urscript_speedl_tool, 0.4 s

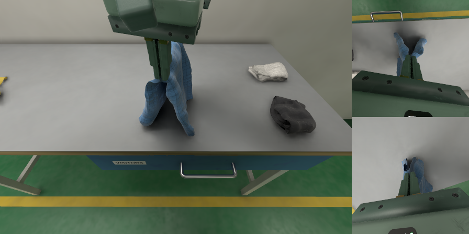R 14 147 391, -3 99 13, 97 6 -25, 3. L -25 146 230, 0 99 15, -96 -4 26, 2. Base. Head 0 50. Camera 485, 0 77 64, 100 0 0

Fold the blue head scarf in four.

speedl(in_tool([0.030, 0.042, -0.042, 0.03, 0.06, 0.46]), a=5) # right
rq_move(255) # right
speedl(in_tool([-0.049, 0.029, -0.036, -0.01, -0.07, 0.47]), a=5) # left
rq_move(255) # left
set_base([0.000, 0.000, 0.000])
set_head([0.00, 0.00])
